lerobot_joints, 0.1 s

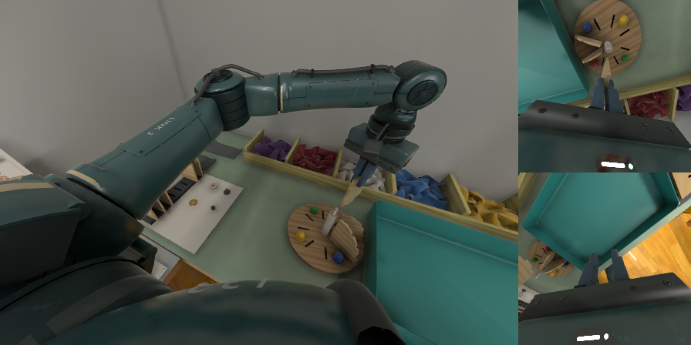R joints 145 74 -125 114 -70 101 -112, 360 -358 1101, -1 1 -100, -51 -86 0, 24. L joints 97 3 -86 75 96 -96 -138, 467 -51 1037, 0 0 -100, 50 86 0, 4. Torso joints 396. Base. Head 26 43. Camera 104 36 1330, 66 32 -68, 44 -90 0
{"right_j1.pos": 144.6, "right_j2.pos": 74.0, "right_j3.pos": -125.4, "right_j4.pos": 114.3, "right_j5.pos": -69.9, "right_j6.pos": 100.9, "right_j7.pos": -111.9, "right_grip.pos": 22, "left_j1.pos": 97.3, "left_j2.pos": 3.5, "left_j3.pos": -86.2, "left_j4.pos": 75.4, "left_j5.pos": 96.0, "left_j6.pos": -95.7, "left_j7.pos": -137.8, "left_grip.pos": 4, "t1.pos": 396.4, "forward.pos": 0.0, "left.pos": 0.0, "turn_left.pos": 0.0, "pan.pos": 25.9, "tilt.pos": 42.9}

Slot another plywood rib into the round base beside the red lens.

{"right_j1.pos": 144.6, "right_j2.pos": 74.0, "right_j3.pos": -125.4, "right_j4.pos": 114.3, "right_j5.pos": -69.8, "right_j6.pos": 100.9, "right_j7.pos": -111.9, "right_grip.pos": 22, "left_j1.pos": 92.1, "left_j2.pos": 3.3, "left_j3.pos": -89.0, "left_j4.pos": 76.5, "left_j5.pos": 91.5, "left_j6.pos": -91.5, "left_j7.pos": -137.6, "left_grip.pos": 0, "t1.pos": 396.4, "forward.pos": 0.1, "left.pos": 0.0, "turn_left.pos": 0.0, "pan.pos": 25.8, "tilt.pos": 42.8}
